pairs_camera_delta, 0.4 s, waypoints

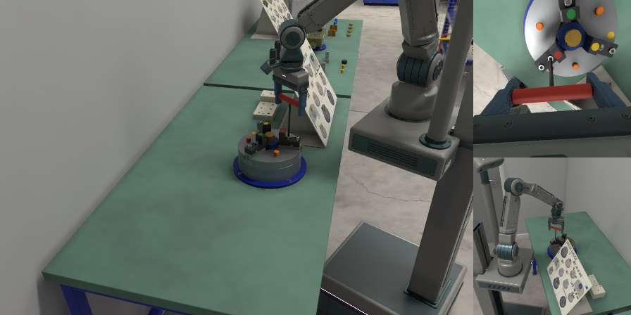R 164 -160 1329, 5 83 56, -58 -43 69, 95. Base. Camera 1679, -4 -84 -55

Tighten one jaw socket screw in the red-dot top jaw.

position x=+2 y=+1 z=-3 rotation rx=+1.8 ry=+41.0 rz=+27.0 grip=-10 | base forward=+0 left=+0 turn_left=+0.0
